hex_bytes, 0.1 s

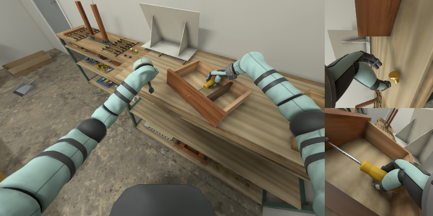R 261 425 474, -18 98 -13, -56 1 83, 0, tips 13 32 103, 19 45 104, 4 41 103. L -77 399 517, -47 76 45, -67 2 -74, 46, tips 13 -10 104, 20 -69 105, 5 -69 106. Base. Head 0 42. Camera 464, 0 80 60, 100 0 0

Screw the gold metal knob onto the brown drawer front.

800800800800800800FFF80080080080080080080080080080F7F27E57597B27716D4800800800800800800800800800800800800800800
